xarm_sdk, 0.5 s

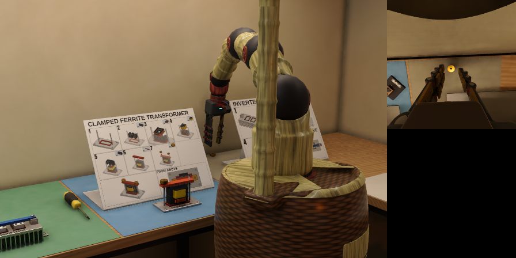R 672 -573 876, 15 -6 -99, -34 -94 0, 39. Base. Camera -587 1155 1420, 60 -76 -23, -78 -62 0
arm.set_servo_cartesian([672.1, -573.3, 875.5, 179.8, -9.3, -19.9])
arm.set_gripper_position(252)
base.move(0.0, 0.0, 0.0)

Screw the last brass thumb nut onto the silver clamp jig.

arm.set_servo_cartesian([671.9, -573.1, 873.3, 179.7, -9.5, -20.1])
base.move(0.0, -0.1, 0.0)
